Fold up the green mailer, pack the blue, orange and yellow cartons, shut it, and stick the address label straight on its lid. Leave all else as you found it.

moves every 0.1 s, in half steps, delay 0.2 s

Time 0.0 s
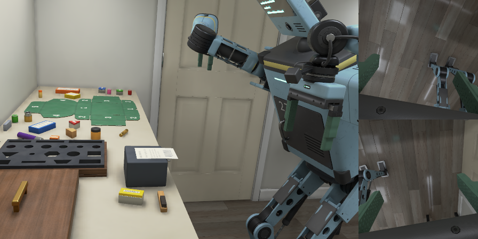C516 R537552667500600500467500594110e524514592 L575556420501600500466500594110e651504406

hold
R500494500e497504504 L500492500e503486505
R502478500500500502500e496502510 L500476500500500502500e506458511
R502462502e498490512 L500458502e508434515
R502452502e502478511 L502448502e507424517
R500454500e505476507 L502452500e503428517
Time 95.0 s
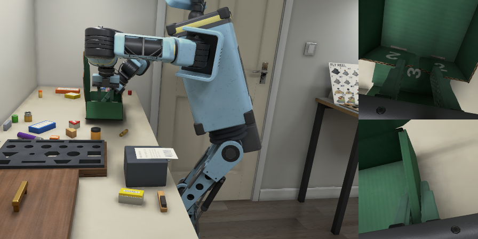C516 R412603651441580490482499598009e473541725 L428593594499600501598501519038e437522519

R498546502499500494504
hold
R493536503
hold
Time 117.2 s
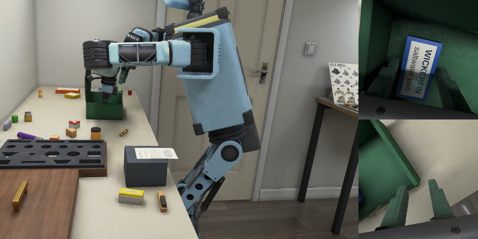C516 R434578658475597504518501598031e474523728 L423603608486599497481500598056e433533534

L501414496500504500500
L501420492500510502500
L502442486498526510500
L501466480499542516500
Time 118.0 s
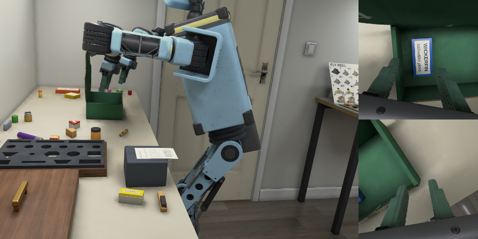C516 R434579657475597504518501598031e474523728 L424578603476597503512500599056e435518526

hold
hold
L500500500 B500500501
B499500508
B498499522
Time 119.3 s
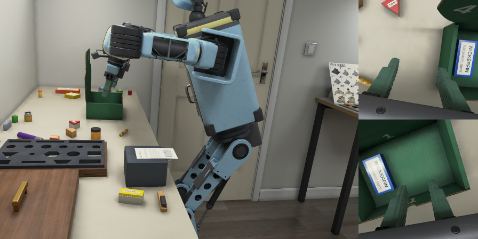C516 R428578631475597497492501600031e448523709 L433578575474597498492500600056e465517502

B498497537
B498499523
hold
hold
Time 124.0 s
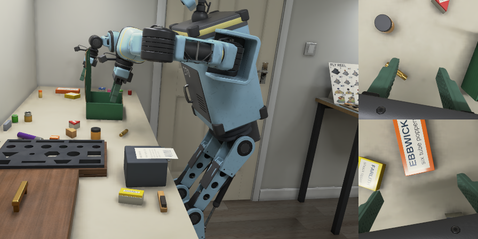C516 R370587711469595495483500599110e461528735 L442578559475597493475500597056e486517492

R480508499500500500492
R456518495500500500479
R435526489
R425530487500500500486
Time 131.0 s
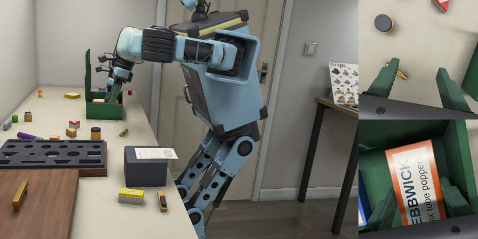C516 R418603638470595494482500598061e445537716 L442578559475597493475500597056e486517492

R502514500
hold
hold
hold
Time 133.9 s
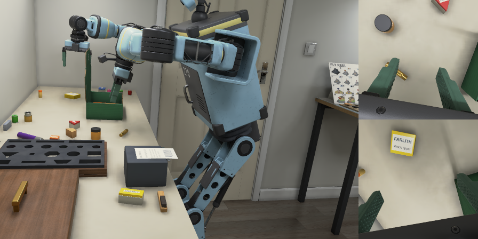C516 R373568668496600504600504499110e440520709 L442578559475597493475500597056e486517492

R453558500496536497500
R474534500498520500500
R490512498500506502500
R498500500
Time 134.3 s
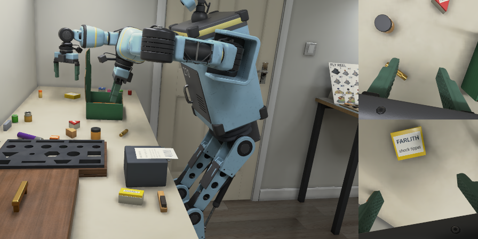C516 R361582669501600500594499466110e434527694 L442578559475597493475500597056e486517492

hold
R500504502500500500491
R504516515
R509530530500500500483
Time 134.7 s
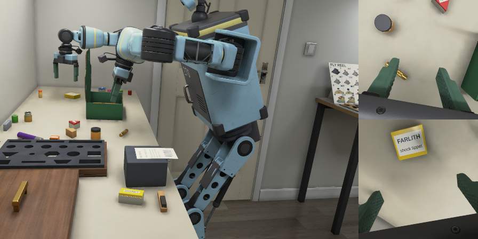C516 R361582669500600500594500465110e434528692 L442578559475597493475500597056e486517492

R515544545
R516552549500498500492e517518543
R513558543e515518533
R509558530
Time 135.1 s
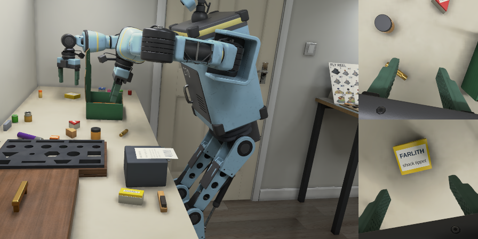C516 R363590676500600500594500465081e436531698 L442578559475597493475500597056e486517492

R506554515
R501546504
R500540500
R500532500
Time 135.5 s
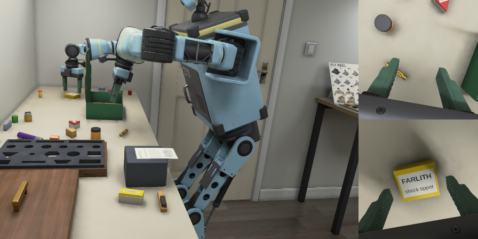C516 R365602682500600500594500466080e438536702 L442578559475597493475500597056e486517492

R500518500
hold
hold
R502498500500502500497
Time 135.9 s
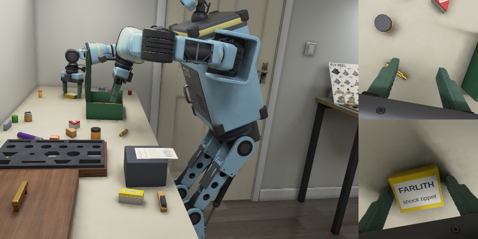C516 R365608682500600500594500466080e438539701 L442578559475597493475500597056e486517492

hold
R500498502500502502497
R500500500500500502497
hold
R500500500500500500497
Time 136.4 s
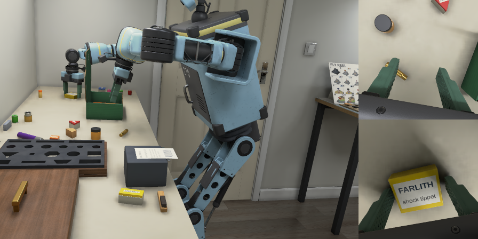C516 R365607682500600500593500464076e438539702 L442578559475597493475500597056e486517492

R500500500
R500500500500500500497
hold
R500500500500500498497
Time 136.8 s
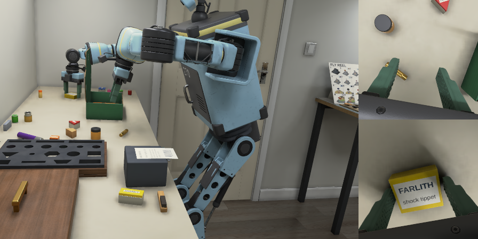C516 R365607682499600500593501465071e438539702 L442578559475597493475500597056e486517492

hold
R500500498500500500497
R500500500
R500500502500500500497
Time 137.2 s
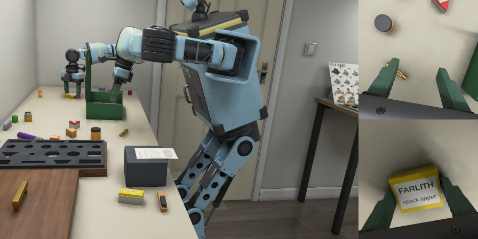C516 R365607682500600500594500465065e438539701 L442578559475597493475500597056e486517492

hold
R500500500500500500497
hold
R500500500500500500497
hold
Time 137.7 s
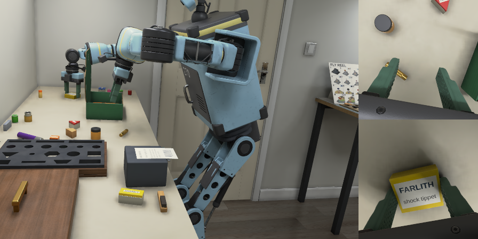C516 R365607682500600500593500464061e438539702 L442578559475597493475500597056e486517492

hold
R500472500
R500442500
R500416500
R502410498500496500500e502454514
R500424500500480502500
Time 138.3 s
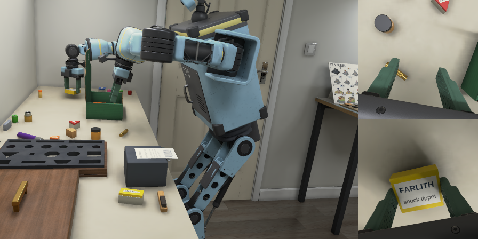C516 R365599682500600500594500465061e438537703 L442578559475597493475500597056e486517492

R500452500500460502500
R500472502500446502500
R498484502502438502500
R498488500502434502500
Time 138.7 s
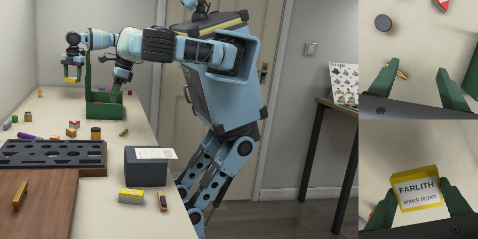C516 R365585682498600500599501485061e439529706 L442578559475597493475500597056e486517492

R500490498499434504500
R500490498499436504500
R500492500500434502500e503492505
R500492500500434502500e503490505
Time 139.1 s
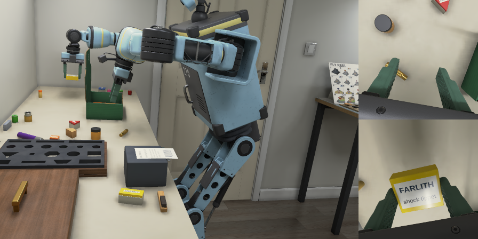C516 R365582682496600499594504534061e440528707 L442578559475597493475500597056e486517492

R500492500501434504500
R502492498501434504500
R504492499499436504500
R506492499499436504500
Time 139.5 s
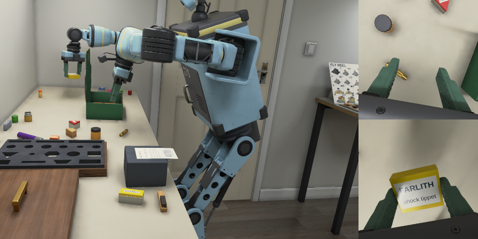C516 R365580682495600497566505575061e440527709 L442578559475597493475500597056e486517492

R509490497500434502500
R519486495502434502500e509490518
R536478492502434502500
R566470491502438502500
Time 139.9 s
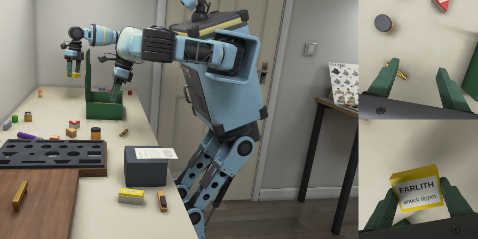C516 R367578681495600495521506597061e441527711 L442578559475597493475500597056e486517492

R594460485502442500500
R610458484502442500500
R613460481502442500500e549484557
R612468472504442499500
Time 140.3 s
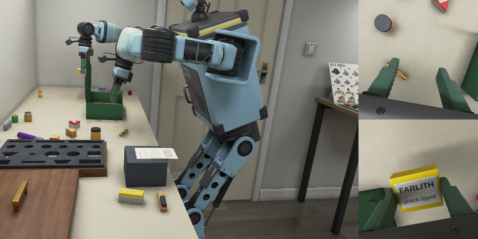C516 R383571679496600495474504597061e448525721 L442578559475597493475500597056e486517492

R608480459504440499500
R595506439502438498500
R582528421502440498500
R572542411502442498500
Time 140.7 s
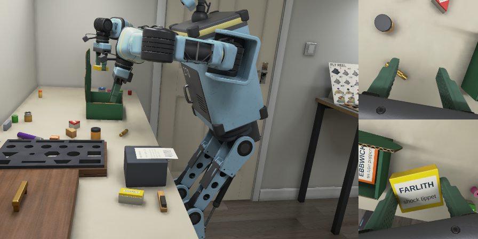C516 R407566671497600496434501575061e457522731 L442578559475597493475500597056e486517492

R570544408502442500500e466508464
R568544408502442500500
R562540407502440500500
R535538402502440498500
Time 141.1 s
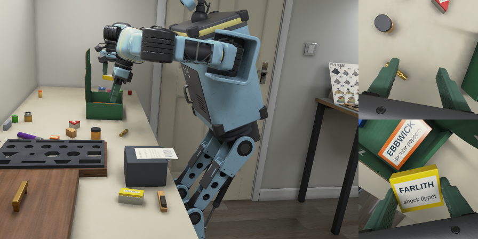C516 R423575652499600497408500539061e452525726 L442578559475597493475500597056e486517492

R503534399502444500500
R485526410502452500500
R479518430502462500500e468502428
R484510461500478500500
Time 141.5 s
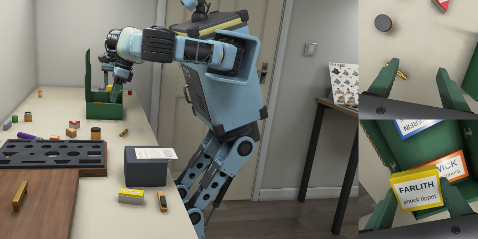C516 R428583630500600499400500495061e441529710 L442578559475597493475500597056e486517492

R494502487
hold
hold
R498516500
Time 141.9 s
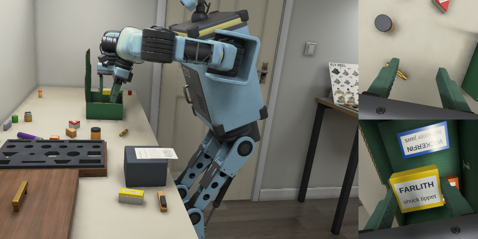C516 R426584623500600500402500481061e436529699 L442578559475597493475500597056e486517492

R496536499
R498552500
R498562500
R500568500
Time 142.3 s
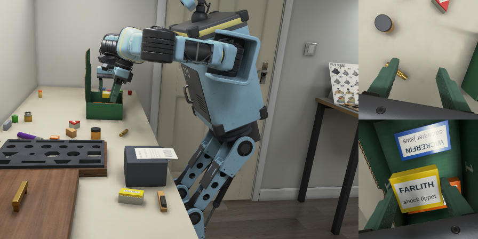C516 R425590623500600500402500482061e436531699 L442578559475597493475500597056e486517492

R502566500
R500546500
R500528500
R500516500
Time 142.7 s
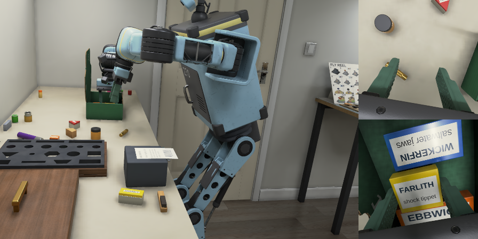C516 R426604623500600500402500482061e437539699 L442578559475597493475500597056e486517492

R500512500
hold
hold
R500502500500500500509
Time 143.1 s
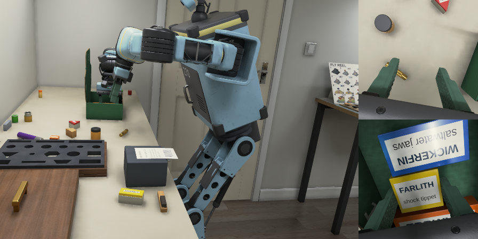C516 R425607623500600500402500482061e437541698 L442578559475597493475500597056e486517492

hold
hold
R500498500e498490498
R500494500e498490500
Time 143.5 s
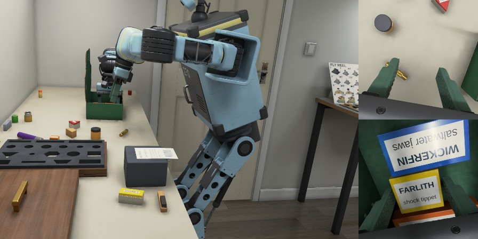C516 R425607623500600500402500482070e437541698 L442578559475597493475500597056e486517492

R500472500e498484502
R500446500
R500420500
R502410500
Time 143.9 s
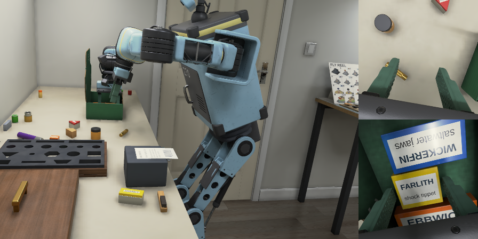C516 R425603623500600500402500482070e437539698 L442578559475597493475500597056e486518492

R500416500
R500432500
R500462500
hold
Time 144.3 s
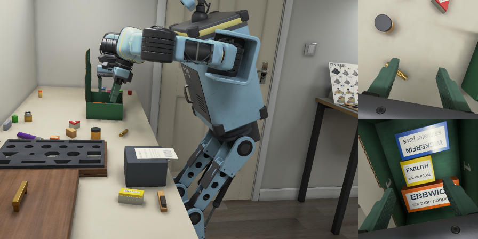C516 R426585623499600500402499482070e436531699 L442578559475597493475500597056e486517492

R500500500
hold
B499499499
B494495494
B484488485
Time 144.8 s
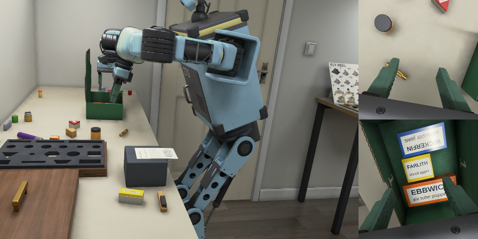C516 R426582623500600500402500482070e436529699 L442578559475597493475500597056e486517492

B474481475
B466475469
B462472466
B464473467
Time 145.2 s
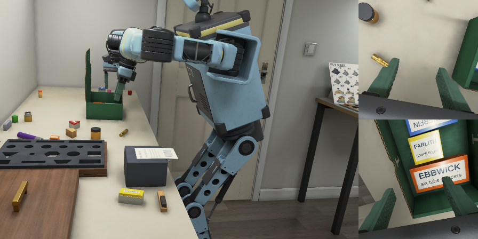C516 R432582637500600500401500487070e445529710 L445578572475597495480500598056e486517501

B470477471
B479484480
B490493490
hold
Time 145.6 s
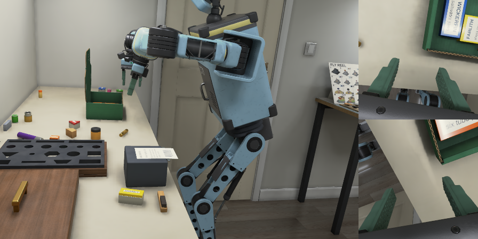C516 R448582663499600500400499497070e467529734 L454578597474597497490501599056e487517522

hold
hold
hold
hold
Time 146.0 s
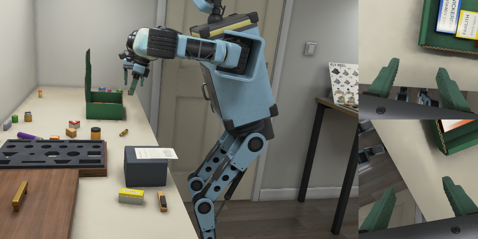C516 R448582663500600500400500498070e471529738 L454578598474597497491500600056e488517525

hold
hold
R475492504490498498496 L482494489503516505497
R448480507478496498500 L463484478509532510500
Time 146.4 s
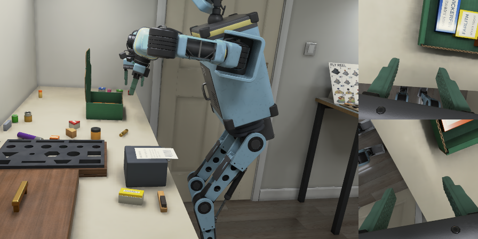C516 R449582664500600500400500498070e471529738 L455578598474597497491500600056e488517525

R427472510470494497497 L449478467512546514497
R415468510466494496500 L440476461513554518500
R409464511462494496497 L436476459515558519497
R407462513460492495500 L438474459515560519500e546512455
